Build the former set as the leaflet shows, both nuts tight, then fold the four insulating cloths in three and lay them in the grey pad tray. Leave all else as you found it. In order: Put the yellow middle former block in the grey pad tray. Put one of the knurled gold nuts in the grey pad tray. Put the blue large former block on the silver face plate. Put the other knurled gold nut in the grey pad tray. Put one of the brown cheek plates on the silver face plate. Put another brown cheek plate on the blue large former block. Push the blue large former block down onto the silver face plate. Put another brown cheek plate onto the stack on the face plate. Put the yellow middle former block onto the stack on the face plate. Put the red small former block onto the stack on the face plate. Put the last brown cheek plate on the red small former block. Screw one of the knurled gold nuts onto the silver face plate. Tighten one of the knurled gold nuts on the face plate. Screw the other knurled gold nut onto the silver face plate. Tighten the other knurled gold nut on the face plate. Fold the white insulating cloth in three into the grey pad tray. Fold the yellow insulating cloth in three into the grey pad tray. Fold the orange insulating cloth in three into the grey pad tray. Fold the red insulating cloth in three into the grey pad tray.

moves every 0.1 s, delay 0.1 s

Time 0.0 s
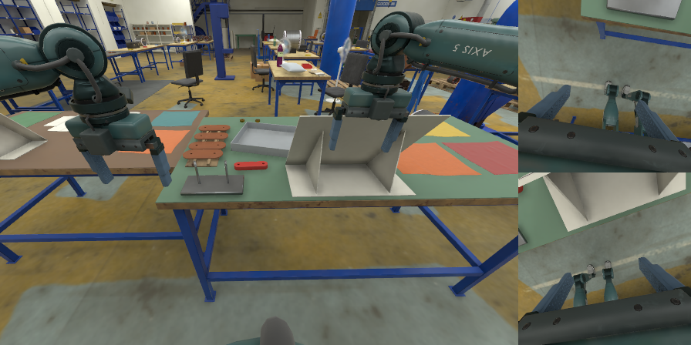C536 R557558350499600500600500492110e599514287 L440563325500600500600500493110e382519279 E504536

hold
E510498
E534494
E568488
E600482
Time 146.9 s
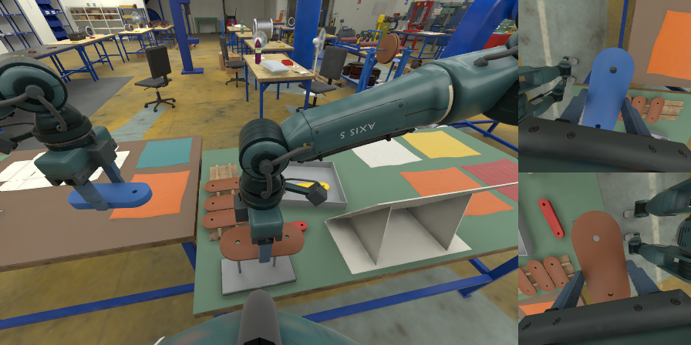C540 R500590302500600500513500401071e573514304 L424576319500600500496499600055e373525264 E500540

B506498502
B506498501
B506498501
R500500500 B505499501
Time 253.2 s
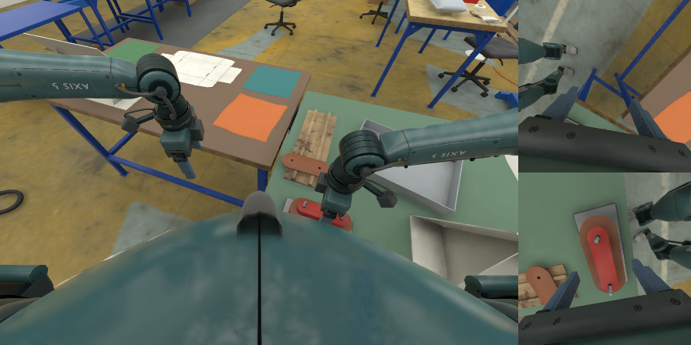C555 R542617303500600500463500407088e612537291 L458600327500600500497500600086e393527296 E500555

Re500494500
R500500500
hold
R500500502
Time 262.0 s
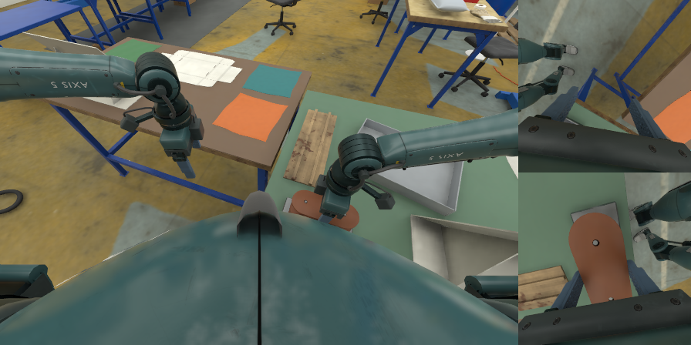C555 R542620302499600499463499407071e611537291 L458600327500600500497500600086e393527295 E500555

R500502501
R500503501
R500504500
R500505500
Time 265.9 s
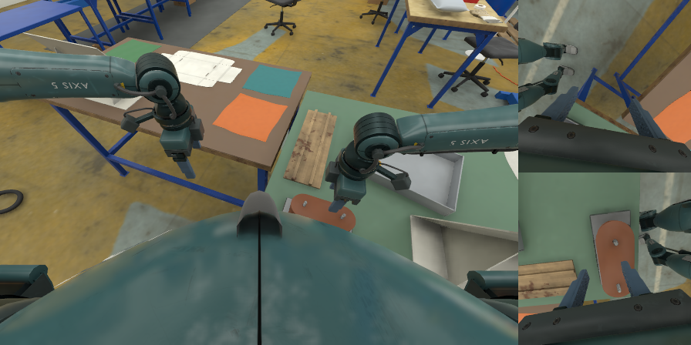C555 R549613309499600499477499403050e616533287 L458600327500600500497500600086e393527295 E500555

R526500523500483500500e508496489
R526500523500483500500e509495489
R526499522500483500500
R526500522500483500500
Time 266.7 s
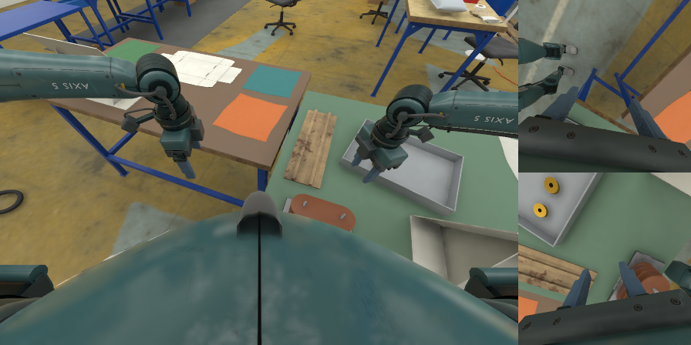C555 R572613329500600500528500404048e622532279 L458600327500600500497500600086e393527296 E500555

R526501522500483499500
R526504522500483499500
R527508522500483500500
R528514522500484500500
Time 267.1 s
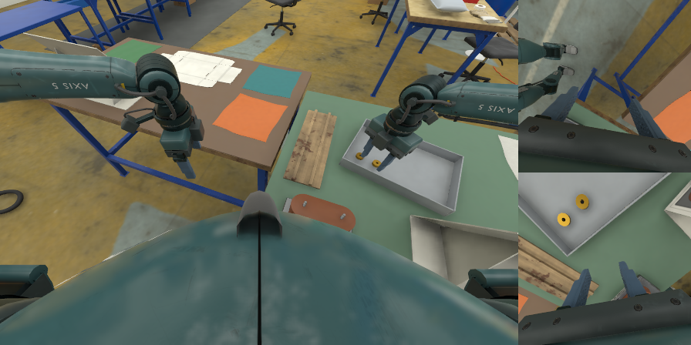C555 R583614339500600499552499415048e622533279 L458600327500600500497500600086e393527296 E500555

R528519522500486500500
R528523522501486500500
R529525521501486499500e490509513
R529526521500486499500e487512515
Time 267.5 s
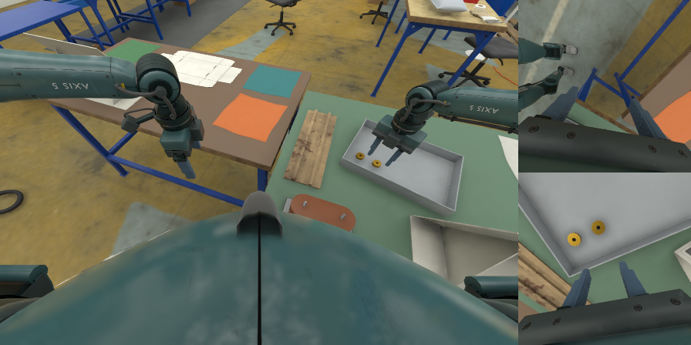C555 R596623348500600500569500428048e619537282 L458600327500600500497500600086e393527295 E500555

R528525520500486500500
R522520516500489500500
R515513511501493499500
R507506505501496500500
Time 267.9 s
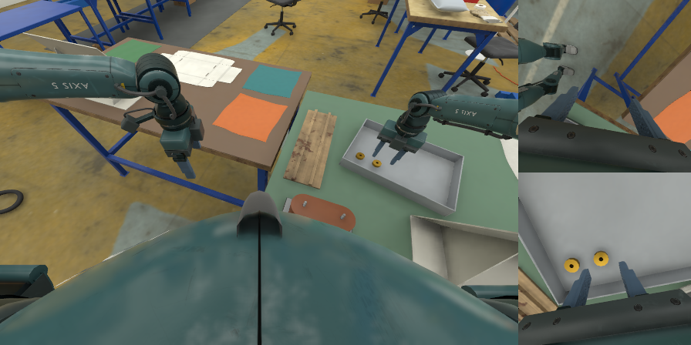C555 R606633356500600499581500442048e613543289 L458600327500600500497500600086e393527295 E500555

R502502501500499500500
hold
R500500500
R500500500
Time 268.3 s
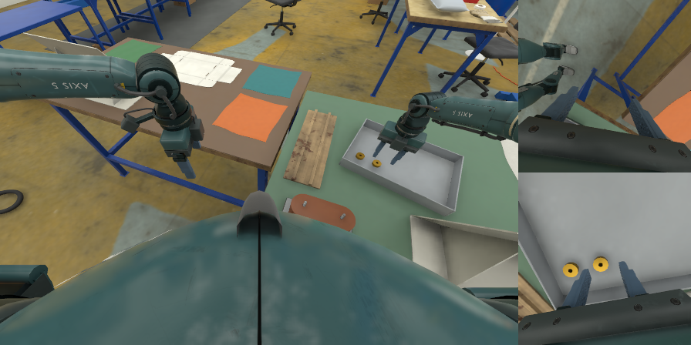C555 R608634357500600500582500443048e612545290 L458600327500600500497500600086e393527295 E500555

R500503501
R499507501
R498512501
R498514501
R498515502
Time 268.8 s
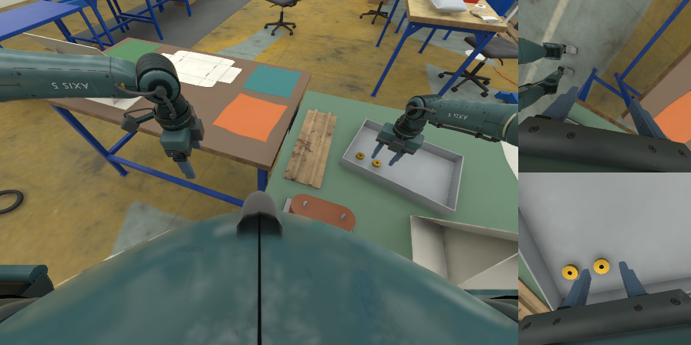C555 R607636357500600500582500443048e611547291 L458600327500600500497500600086e393527295 E500555

R498515502
R498512501
R498508501
hold
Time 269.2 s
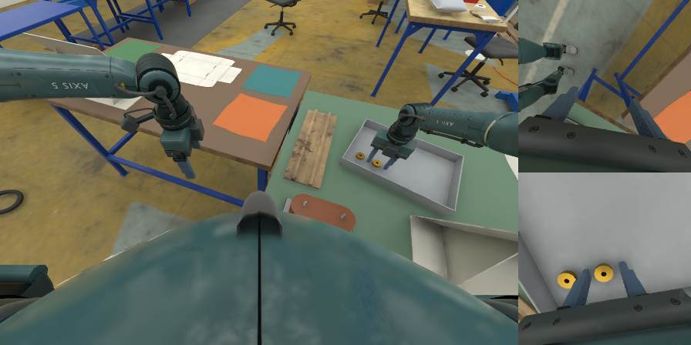C555 R606643358500600500582500443048e608551292 L458600327500600500497500600086e393527295 E500555

hold
R500500500500500500460
R500500500500500500460
R500500500500500500460
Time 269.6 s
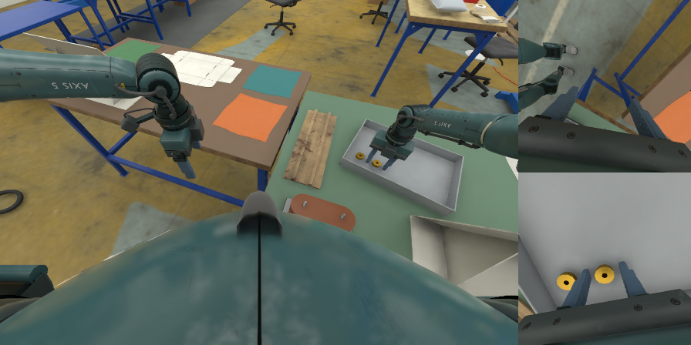C555 R606644358500600500582500443044e607552293 L458600327500600500497500600086e393527295 E500555

R500500500500500500461
hold
hold
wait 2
R500490499
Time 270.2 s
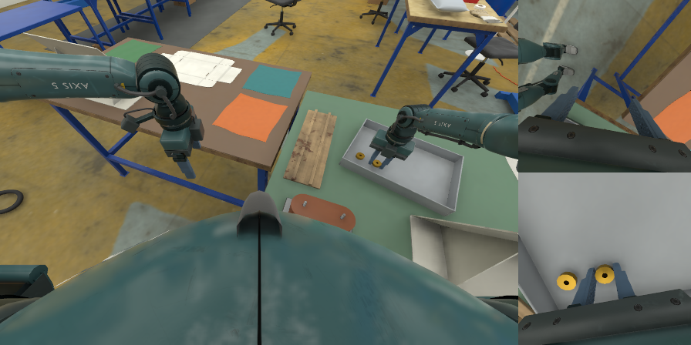C555 R606644358500600500582500443029e607552293 L458600327500600500497500600086e393527295 E500555

R499479499
R498468497
R496463495500499500500
R492465491500496500500
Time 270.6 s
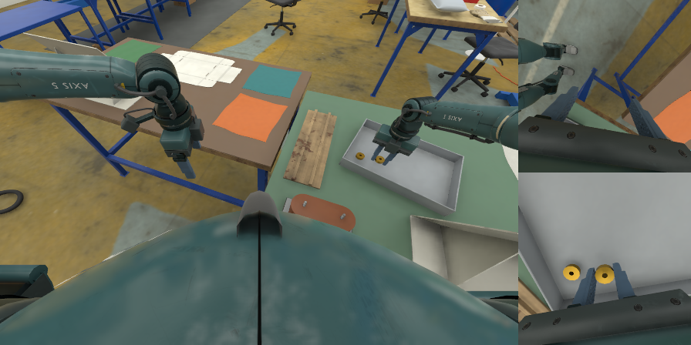C555 R605636357500600500582500443029e611546290 L458600327500600500497500600086e393527295 E500555

R487471486500491500500
R483477482500487500500
R479481479499485500500
R477484477499484500500e510488488
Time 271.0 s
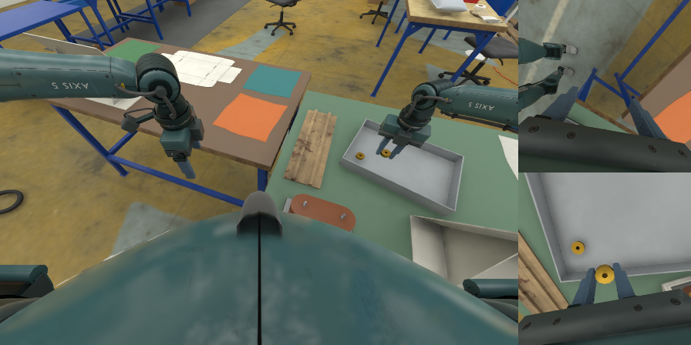C555 R600622352501600501589500454029e618538284 L458600327500600500497500600086e393527295 E500555

R477485477499484501500e508489487
R476485476500484501500e508492488
R476485476500484500500e507494489
R476484476499483500500e506493490
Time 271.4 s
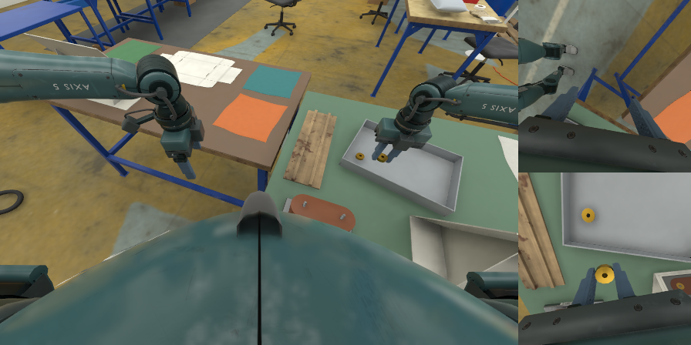C555 R592617343500600500597500474028e622534278 L458601327500600500497500600086e393527296 E500555

R477484477499483500500
R477486477499484501500
R477488477500484501500
R478491476500484500500
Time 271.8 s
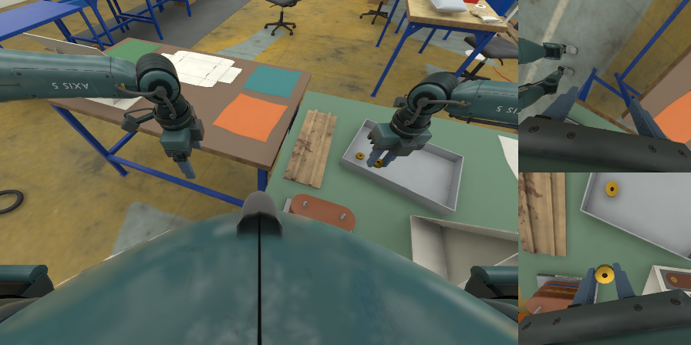C555 R581609332501600500600499499028e624531274 L458600327500600500497500600086e393527296 E500555

R479493476500484500500
R480496476499484500500
R481499476499484500500
R481500476500484500500
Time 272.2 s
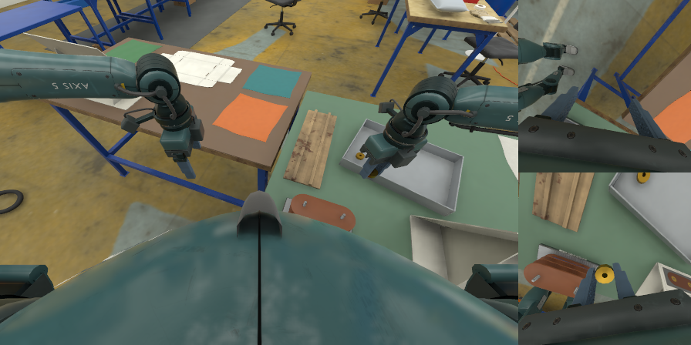C555 R571606320501600500596499527028e625531272 L458600327500600500497500600086e393527296 E500555

R482501477500484500500e500497501
R482501477499484501500
R481501476499483501500
R481501476500483500500
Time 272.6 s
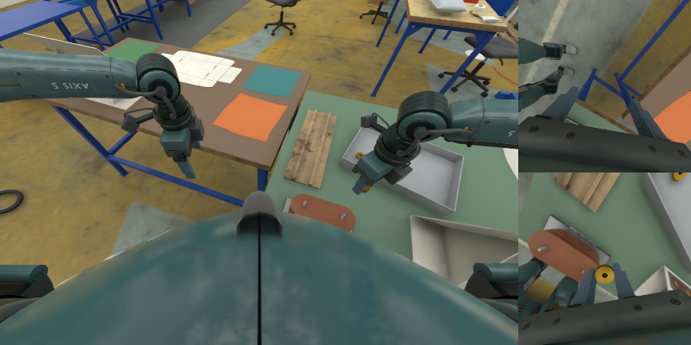C555 R562606310500600500586500550028e625530273 L458600327500600500497500600086e393527296 E500555

R482501477500484500500
R486501481500488500500
R491500487500492500500
R496500494500496500500
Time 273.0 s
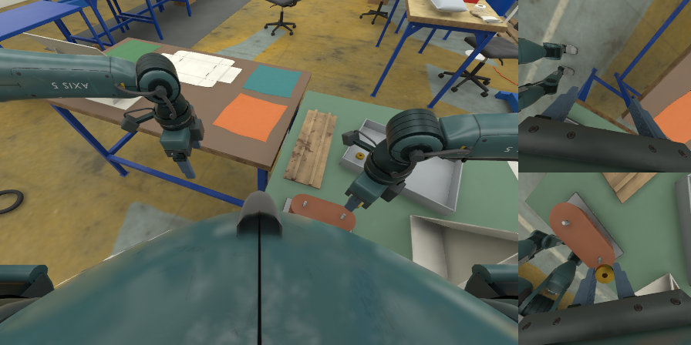C555 R555606300500600500573500569028e623530276 L458600327500600500497500600086e393527295 E500555

hold
hold
R499503500499498500500
R499507500499496500500
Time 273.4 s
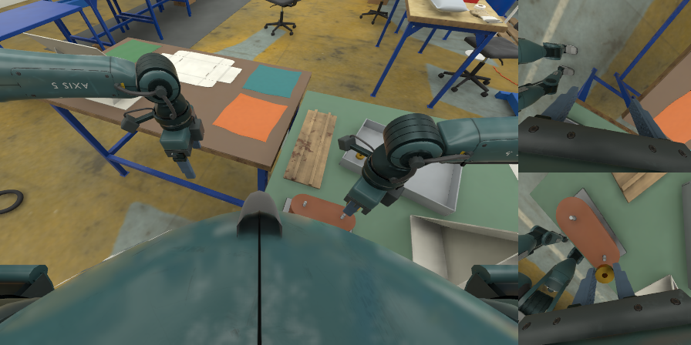C555 R554606298500600500570500571028e623530276 L458600327500600500497500600086e393527295 E500555

R500511500500495500500
R500513500500493501500
R500514500500492501500
R500514500500493500500
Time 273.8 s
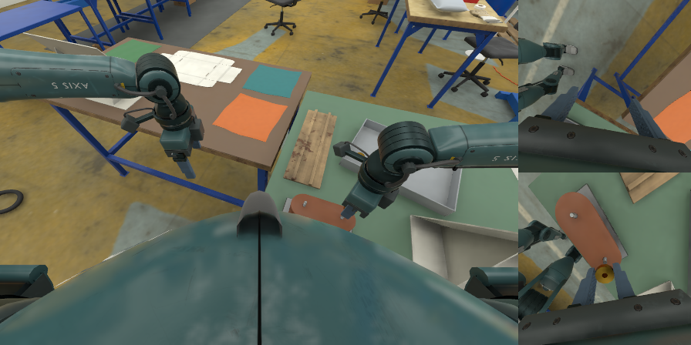C555 R554611298500600499564501577028e622532278 L458600327500600500497500600086e393527295 E500555

R500511500500495500500e497502504
R499507500500496500500e497500504
R499503500e498499503
R500501500
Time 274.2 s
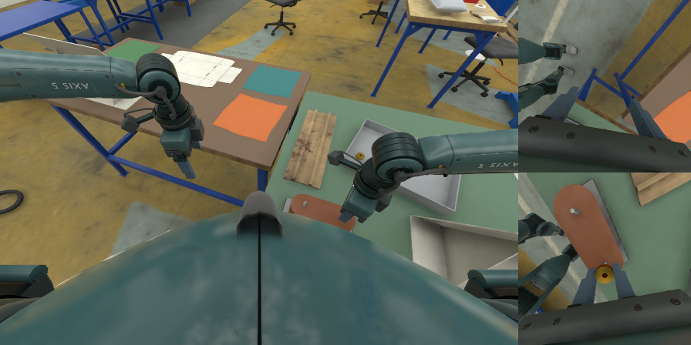C555 R553616298500600499557501582028e621534279 L458600327500600500497500600086e393527295 E500555

hold
hold
R500500500
R501501500
R501502500
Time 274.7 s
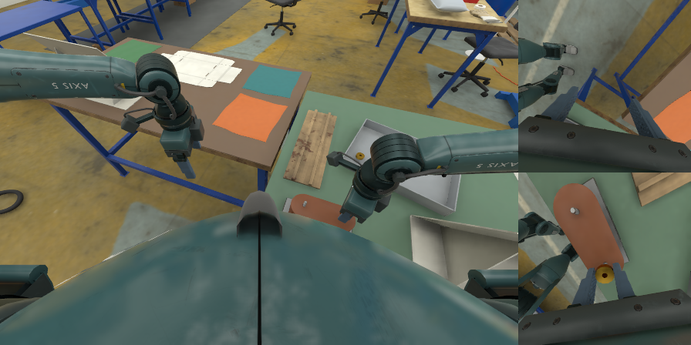C555 R553616298500600499557501582028e621533280 L458600327500600500497500600086e393527295 E500555

R500503500
hold
R500502500
hold
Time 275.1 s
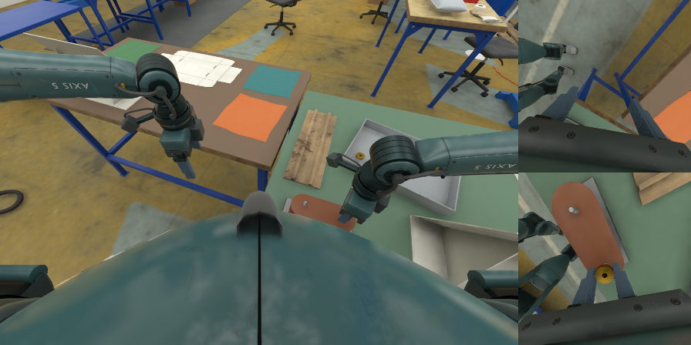C555 R553617298500600499557501582028e621534280 L458600327500600500497500600086e393527295 E500555

hold
hold
R500501500
R500502500
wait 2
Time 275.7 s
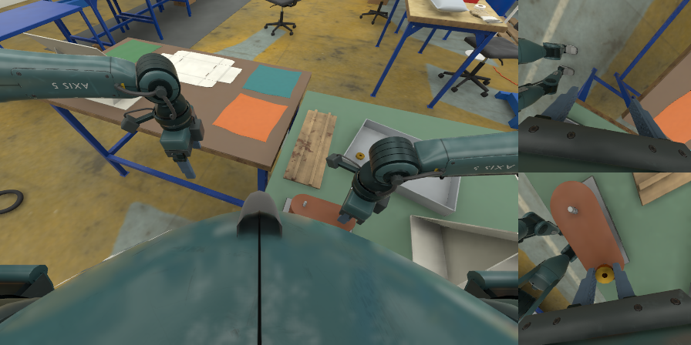C555 R554618298500600499557501582028e621534280 L458600327500600500497500600086e393527295 E500555

hold
R500501500
R500502500
hold
hold
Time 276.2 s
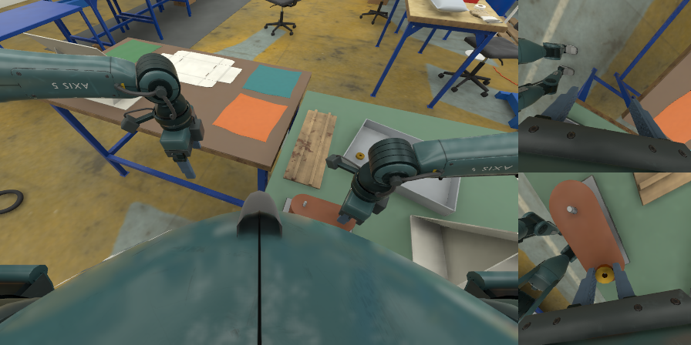C555 R554619298500600499557501582028e621535280 L458600327500600500497500600086e393527295 E500555

hold
R500501500
R500502500
hold
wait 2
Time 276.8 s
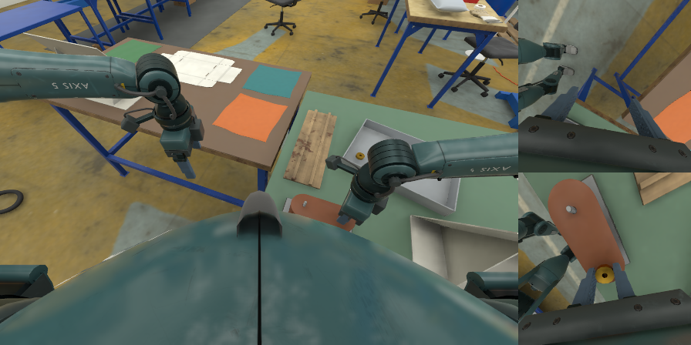C555 R554619298500600499557501582028e621535280 L458600327500600500497500600086e393527295 E500555

R500501500
R500502500
R500502500
hold
hold
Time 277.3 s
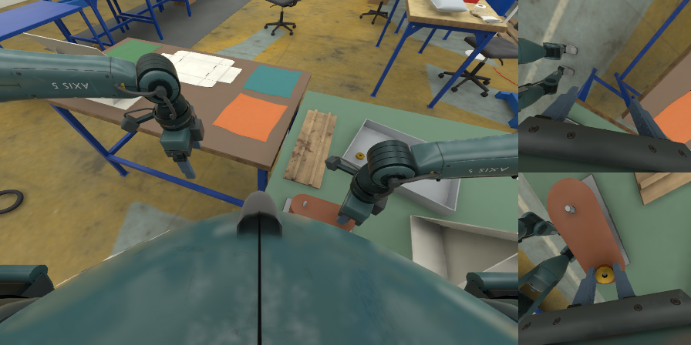C555 R554620298500600499557501582028e621535280 L458600327500600500497500600086e393527295 E500555

hold
R500501500
R500502500
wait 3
R499501500
R500502500
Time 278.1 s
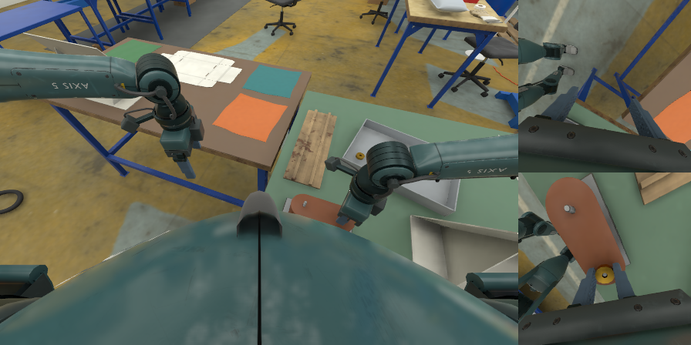C555 R554621298500600499557501582028e621536280 L458600327500600500497500600086e393527295 E500555

R500502500
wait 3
R500501499
hold
hold
R500502500500514500500
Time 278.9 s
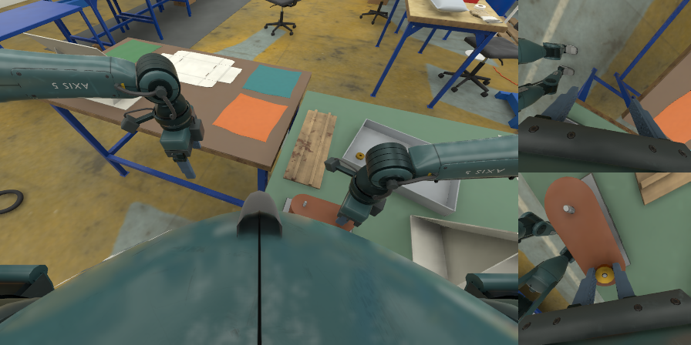C555 R554621298500600500557500582028e620536281 L458600327500600500497500600086e393527295 E500555

R500502500500529500500
R500502500500534500500
R500502500500535500500
R500501500500535500500
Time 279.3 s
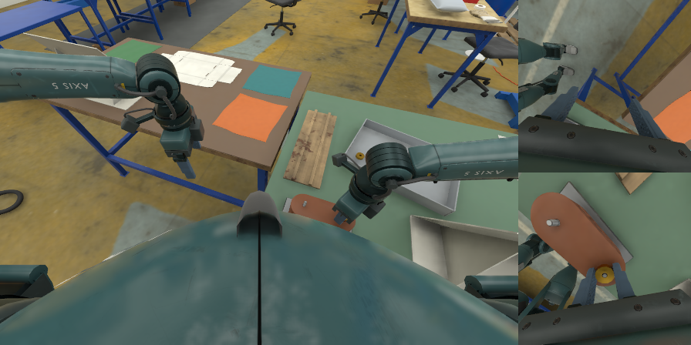C555 R554621299500600500581500559028e621537280 L458600327500600500497500600086e393527296 E500555

R500501500500534500500e501502499
R500501499500535500500
R500501499500535500500
R500501499500534500500
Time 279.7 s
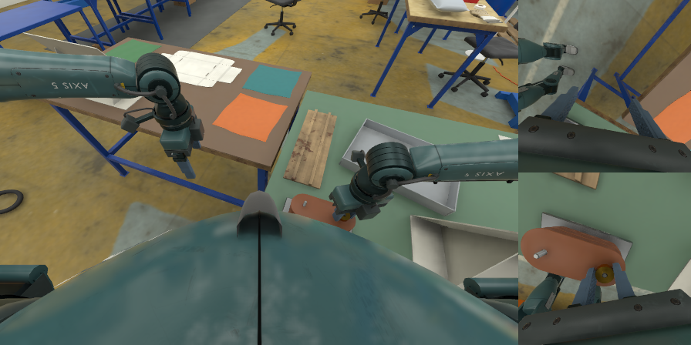C555 R554621299500600500599500510028e621539279 L458600327500600500497500600086e393527295 E500555

R500501499500535500500
R500501499499535500500
R500501499499532500500e500501500
R500501500500520500500
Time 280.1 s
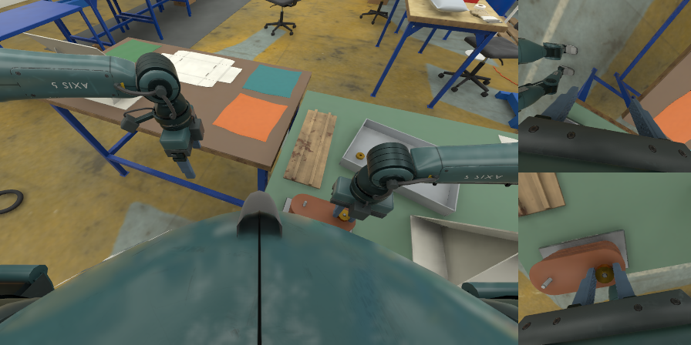C555 R554621298500600500591500460028e622541278 L458600327500600500497500600086e393527295 E500555

R500501500500507500500
hold
hold
R500501500500519500500
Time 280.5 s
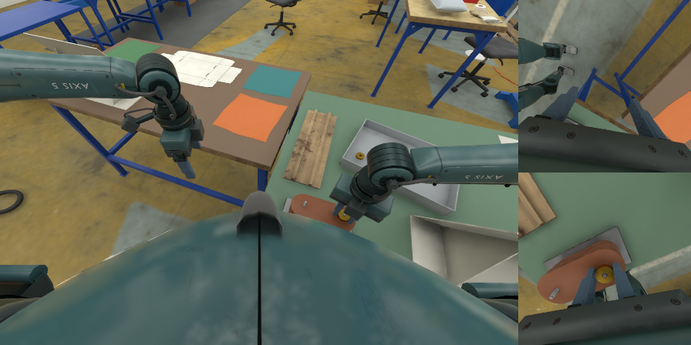C555 R554621299500600500583500444028e622541278 L458600327500600500497500600086e393527296 E500555

R500501499500537500500
R500501499500543500500
R500501499499544500500
R500501500499544500500e499503500
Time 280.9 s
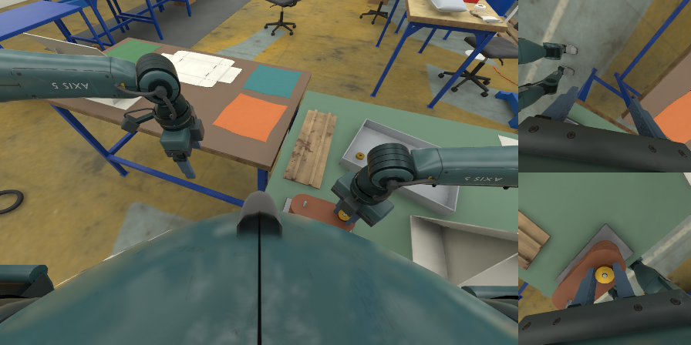C555 R554621298500600500551500414028e623543277 L458600327500600500497500600086e393527295 E500555

R500501500500544500500
R500501500500544500500
R500501500499541500500
R500501500500526500500
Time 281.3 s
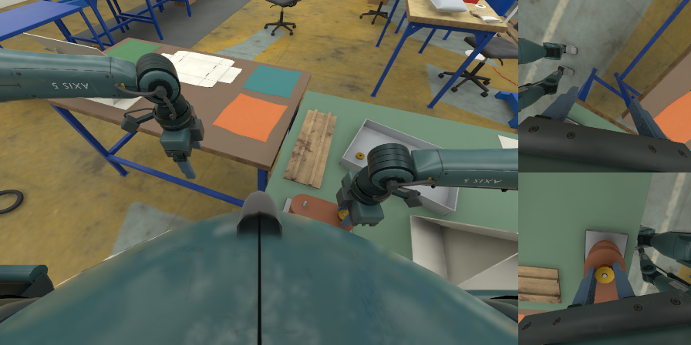C555 R554621298500600500488500401028e623544276 L458600327500600500497500600086e393527296 E500555

hold
hold
hold
R500501500500518500500
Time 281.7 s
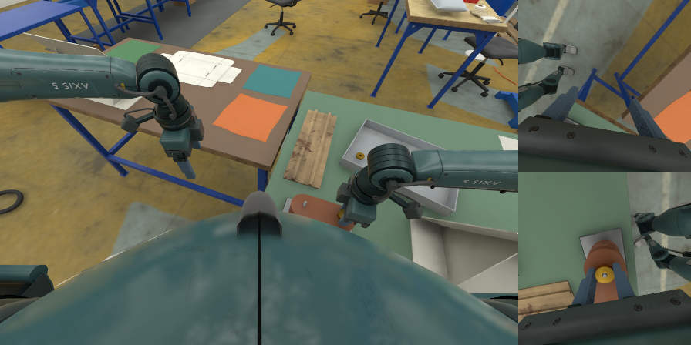C555 R554621298500600500465500406028e623545276 L458600327500600500497500600086e393527296 E500555

R500501500499537500500e498502501
R500501500500543500500
R500501500500544500500
R500501500500544500500
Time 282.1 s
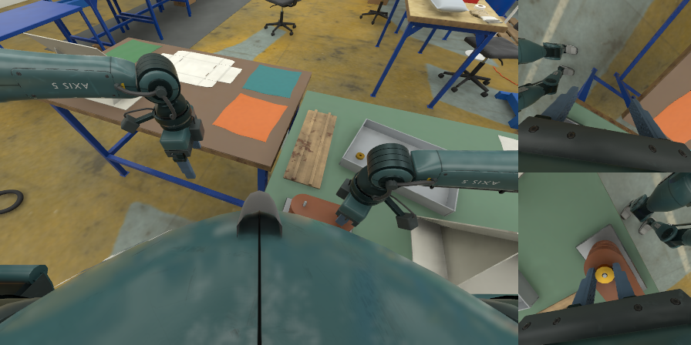C555 R554621298500600500429500430028e623546275 L458600327500600500497500600086e393527296 E500555

R500501500500544500500
R500501500500544500500e499502500
R500501500500541500500
R500501500500525500500
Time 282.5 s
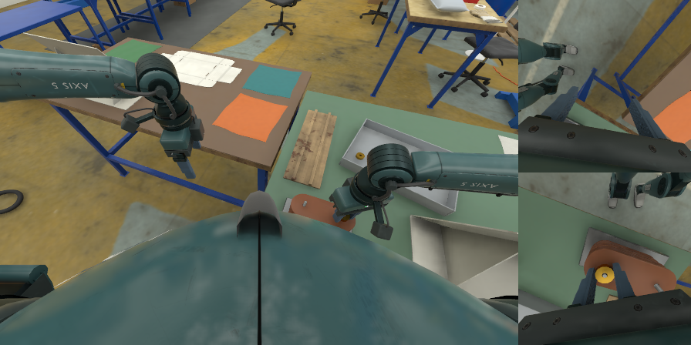C555 R554621298500600500401500489028e623548275 L458600327500600500497500600086e393527296 E500555

hold
R500501500500501500500
hold
R500501500500503500500
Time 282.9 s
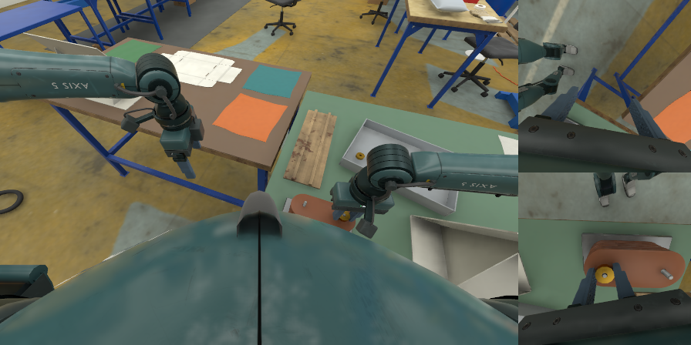C555 R554621298500600500401500511028e623548274 L458600327500600500497500600086e393527296 E500555

R500501500500518500500
R500501500500534500500
R500501500500541500500
R500501500500543500500e500503499
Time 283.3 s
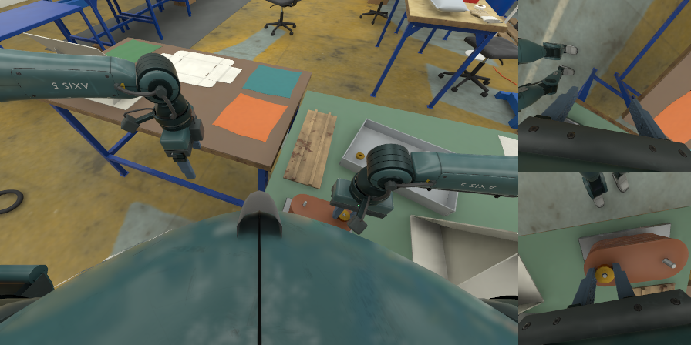C555 R554621298500600500407500538028e623549274 L458600327500600500497500600086e393527295 E500555

R500501500500543500500
R500501500500544500500
R500500500500543500500
R500500500500540500500
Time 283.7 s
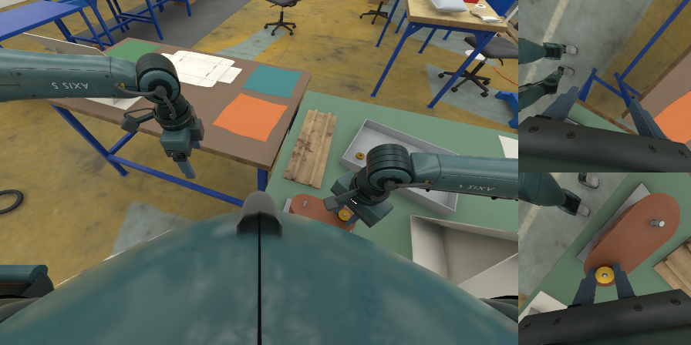C555 R553621298500600500450500587028e623551273 L458600327500600500497500600086e393527295 E500555

R501500500500526500500e500499500
hold
hold
hold
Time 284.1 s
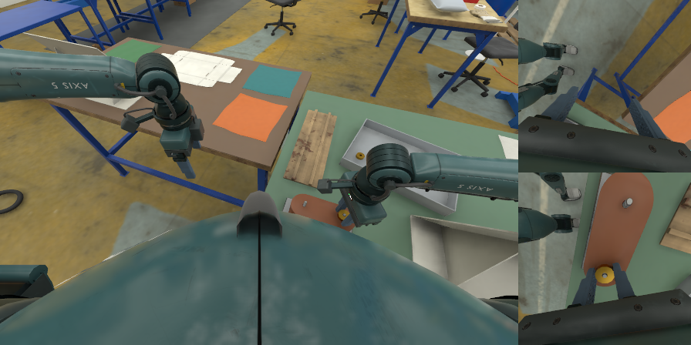C555 R553621298500600500487500599028e623552273 L458600327500600500497500600086e393527295 E500555

R501501500500500500514
hold
hold
hold
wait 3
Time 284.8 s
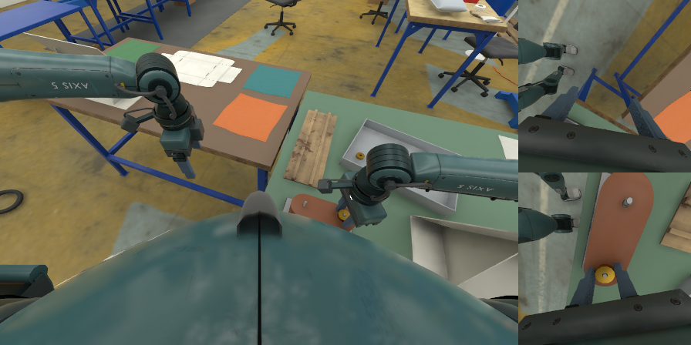C555 R554621298500600500487500599033e623552273 L458600327500600500497500600086e393527295 E500555

hold
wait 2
R499499500
Re499489506
Re498483509
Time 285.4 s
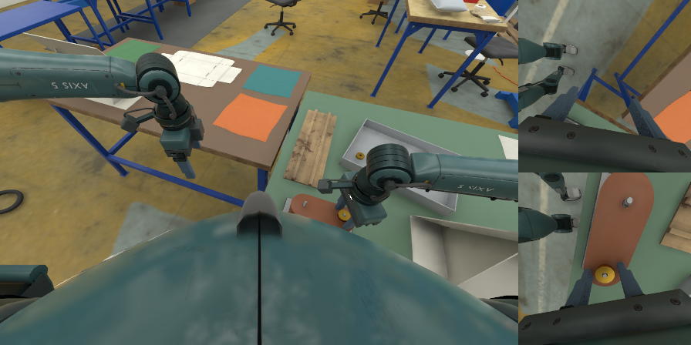C555 R553621298500600500487500599042e623552273 L458600327500600500497500600086e393527295 E500555

Re498481509
Re497482509
Re496480510
Re495480510
